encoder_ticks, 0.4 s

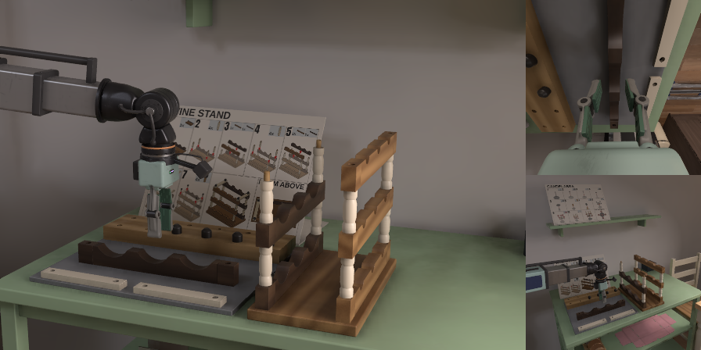R joints -11 84 90 89 0 -84 9, 675 121 903, 1 0 -100, 3 -100 0, 37. Torso joints 707. Camera 1332 -1122 1336, -33 92 -23, 94 34 1
1923,3005,90,89,2047,1095,2156,37,707

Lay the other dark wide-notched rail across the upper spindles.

1922,2987,87,86,2045,1108,2192,37,707
